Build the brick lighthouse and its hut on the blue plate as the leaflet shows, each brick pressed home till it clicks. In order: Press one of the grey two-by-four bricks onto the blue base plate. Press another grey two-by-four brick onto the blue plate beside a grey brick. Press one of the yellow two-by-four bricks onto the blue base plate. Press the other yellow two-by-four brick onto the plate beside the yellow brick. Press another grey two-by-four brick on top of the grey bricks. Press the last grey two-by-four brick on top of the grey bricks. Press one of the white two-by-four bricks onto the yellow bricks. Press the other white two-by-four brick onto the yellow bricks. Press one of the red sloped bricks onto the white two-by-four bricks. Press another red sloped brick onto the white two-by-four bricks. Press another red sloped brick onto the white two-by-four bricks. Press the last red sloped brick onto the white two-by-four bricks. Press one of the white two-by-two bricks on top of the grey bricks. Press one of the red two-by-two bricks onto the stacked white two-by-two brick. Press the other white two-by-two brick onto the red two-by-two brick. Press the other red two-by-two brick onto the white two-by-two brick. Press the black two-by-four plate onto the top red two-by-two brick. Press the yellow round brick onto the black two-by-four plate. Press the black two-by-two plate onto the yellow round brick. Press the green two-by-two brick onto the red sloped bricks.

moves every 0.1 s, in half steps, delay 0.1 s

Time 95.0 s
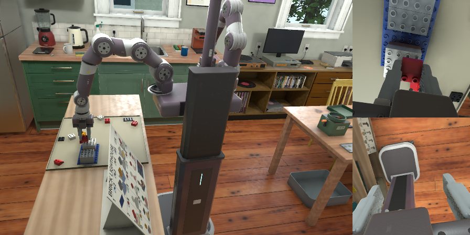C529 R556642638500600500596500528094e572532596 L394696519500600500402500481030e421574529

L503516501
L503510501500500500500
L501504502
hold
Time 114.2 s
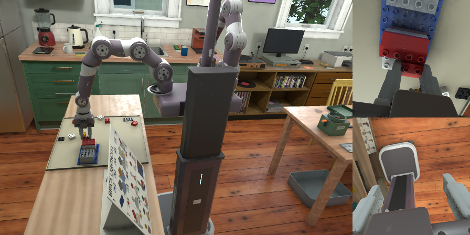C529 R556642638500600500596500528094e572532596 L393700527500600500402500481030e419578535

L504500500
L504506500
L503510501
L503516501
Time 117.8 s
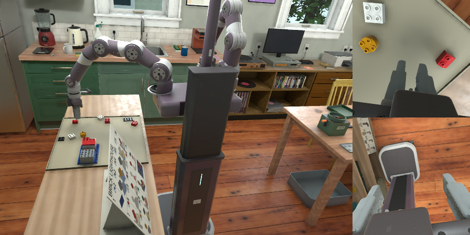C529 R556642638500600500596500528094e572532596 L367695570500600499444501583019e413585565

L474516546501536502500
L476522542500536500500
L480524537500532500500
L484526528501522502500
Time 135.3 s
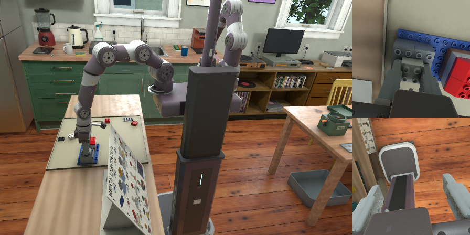C529 R557642638500600500596500528094e572532596 L402701500500600500481500598030e427580516

L501522502
hold
hold
L501510502
L501500502500500500514
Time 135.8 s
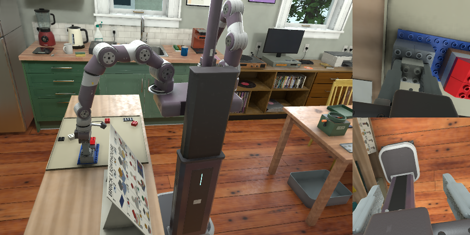C529 R557642638500600500596500528094e572532596 L402701500500600500481500598030e426581516

L501498502
hold
L504496502
L504492502
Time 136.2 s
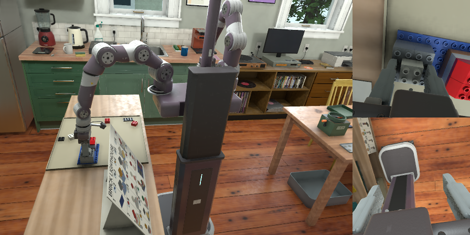C529 R556641638500600500596500528094e572532595 L402701500500600500481500598044e427580516

L503478505
L503460512
L503448540500498500500
L505444571500498500503
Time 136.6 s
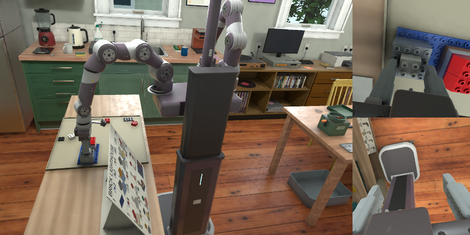C529 R556641638500600500596500528094e572532596 L402697501500600500481500598044e428576518

L506456596
L504470609
L504486614
L505494615502498499500
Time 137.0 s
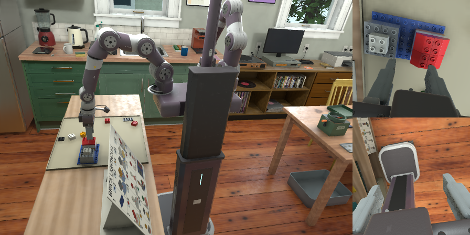C529 R556642638500600500596500528094e572532596 L403688519500600499480501598047e428566531

L505500615
L505506615
L506510617
L506514617503498501500
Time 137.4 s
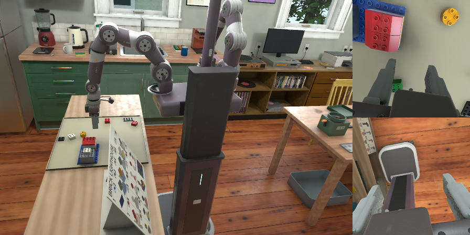C529 R556642638500600500596500528094e572532596 L403688543500600499479501598047e426564547

L506518613
L505522615
L506526613
L505532611
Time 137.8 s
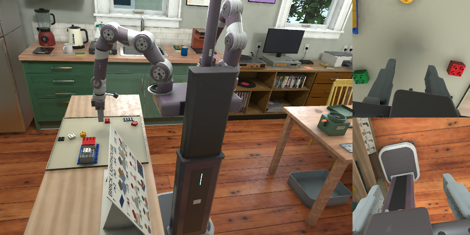C529 R556642638500600500596500528094e572532596 L404691567500600499478501598047e425567564

L506538605503498501500
L506542594
L505542567
L503536537
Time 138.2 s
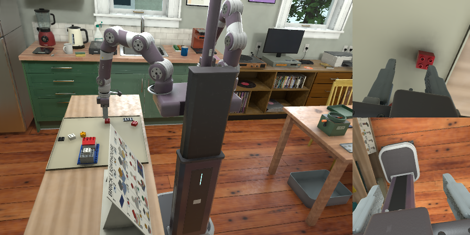C529 R556642638500600500596500528094e572532596 L404699588500600499477501597047e425575581

L502520515
hold
hold
hold
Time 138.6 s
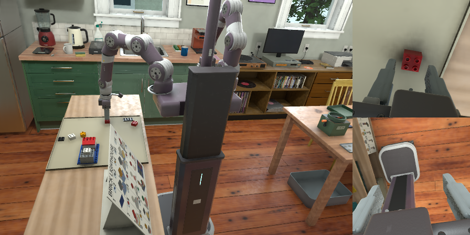C529 R556642638500600500596500528094e572532596 L404704594500600500477500597047e424580585

hold
hold
L500510500
L501520502
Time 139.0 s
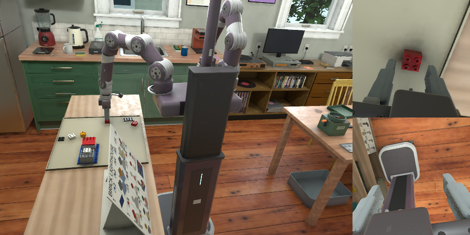C529 R556642638500600500596500528094e572532596 L405704594500600500477500597047e424580585

L501526502
L500526500
L502522499
L502514499
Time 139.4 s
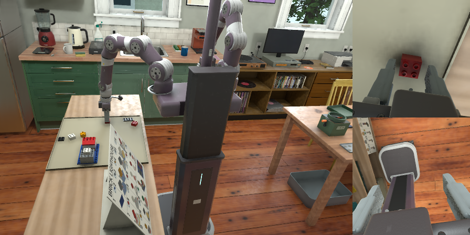C529 R556642638500600500596500528094e572532596 L404710594500600500477500597047e423585586

L503506498
hold
hold
L502498499500502500460
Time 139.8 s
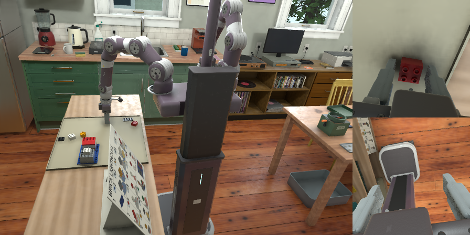C529 R556642638500600500596500528094e572532596 L404712594500600500477500597047e422587586

L502498499500502500460
L502498499500500500460
L502498499500500500490
L502498499500500500490
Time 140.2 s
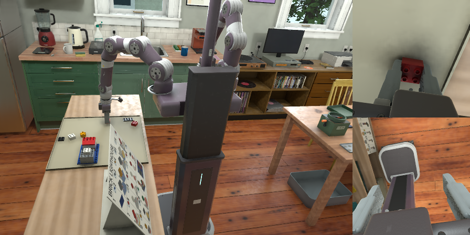C529 R556642638500600500596500528094e572532596 L404712594500600500478500598030e422587586

L502498499500500500490
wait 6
L503498498
hold
hold
L503482489
L502466476
L500454449
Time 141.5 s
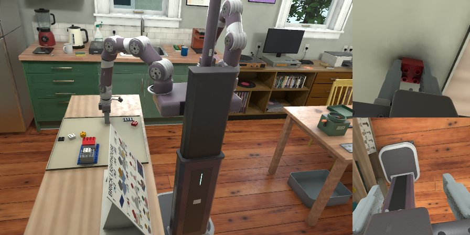C529 R556642638500600500596500528094e572532596 L404711593500600500478500598030e422586585

Re500502500 L501450423e491450445
L500452405
L499458396
L499462392498502501500
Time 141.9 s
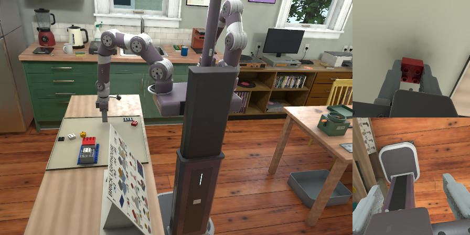C529 R556642638500600500596500528094e572532596 L404701579500600501478499598030e421576574

L499464392
L501464391497502499500
L499466392
L499470392
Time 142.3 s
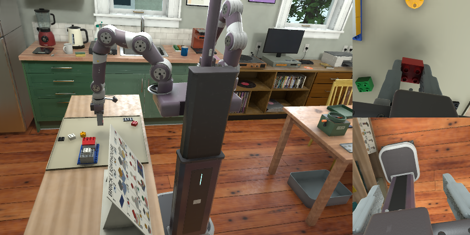C529 R556642638500600500596500528094e572532596 L404694557500600501479499598030e422569556

L498472390
L499474387
L500476389497502499500
L499480387
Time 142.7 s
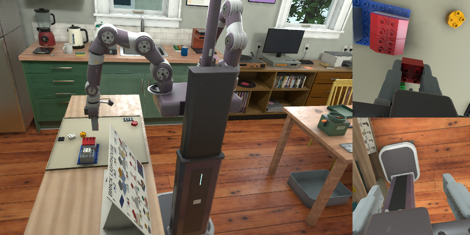C529 R556642638500600500596500528094e572532596 L403688534500600501479499598030e426565540

L498484390
L496492391498502501500
L498500402
L500512428
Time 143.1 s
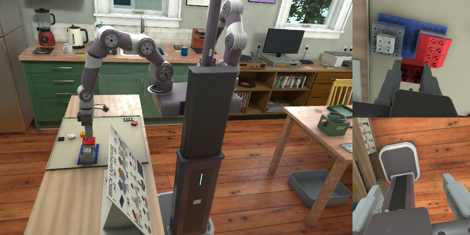C529 R556642638500600500596500528094e572532595 L402685511500600501481499598030e430565525

L501520458
L500514481
hold
hold
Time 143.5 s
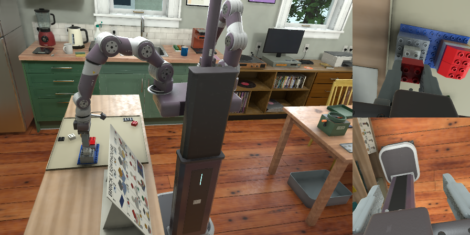C529 R556641638500600500596500528094e572532595 L402688500500600500481499598030e430569518

hold
hold
hold
L499500503
hold
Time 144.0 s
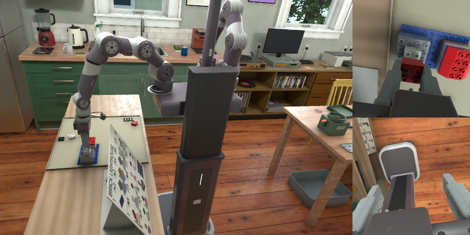C529 R556642638500600500596500528094e572532595 L402688500500600500481500598030e430569518

hold
hold
L501510502
L501522502
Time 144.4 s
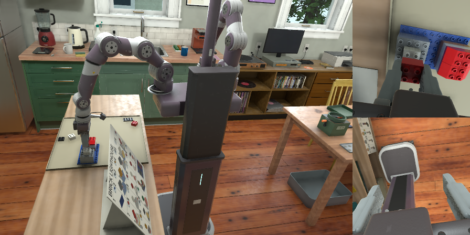C529 R556642638500600500596500528094e572532595 L402689500500600500481500598030e430570519

L501526502
L501522502
L503516501
L504510502
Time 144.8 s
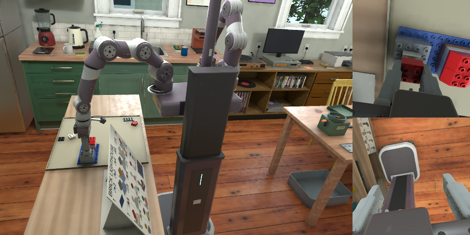C529 R556642638500600500596500528094e572532595 L402694500500600500481500598030e428574518

L501504502
hold
L500500500
L502502499
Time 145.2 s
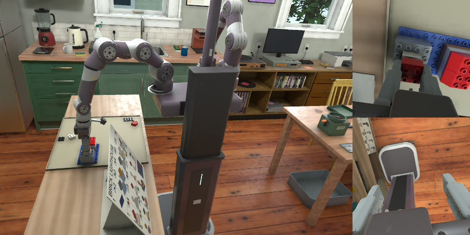C529 R556642638500600500596500528094e572532595 L402695500500600500481500598030e428575517

L502506499
L501512502
L501518502
L501524502
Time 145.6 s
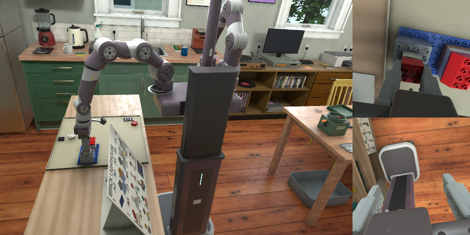C529 R557642638500600500596500528094e572532596 L402695500500600499481501598030e428575517

L501528502
L501530502
hold
hold
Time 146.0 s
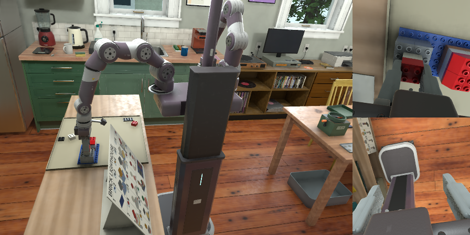C529 R557642638500600500596500528094e572532596 L402696500499600499481500598031e427576517

L501522502
hold
L501520502
L501510502
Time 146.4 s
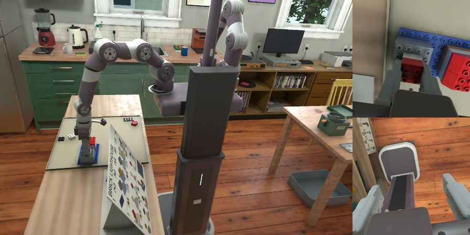C529 R557642638500600500596500528094e572532596 L402696500499600500481500598030e427576517

L501500502502500499514
L501498502
hold
hold
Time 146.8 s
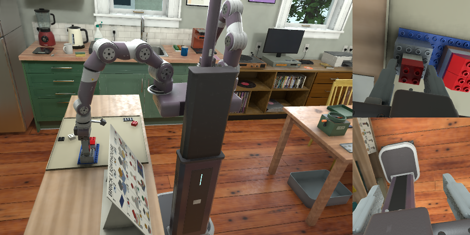C529 R556641638500600500596500528094e572532595 L402696500500600500481500598044e428576517

L504492502
L498478504500498500500
L486464508500496500500
L459462522500488500500
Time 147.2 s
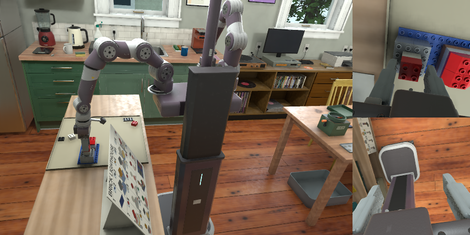C529 R556641638500600500596500528094e572532595 L401693501500600500480500598044e428574518

R501500502 L433468540500480500503
L415482557500474500500
L415498569500474500500
L419510580500472500500
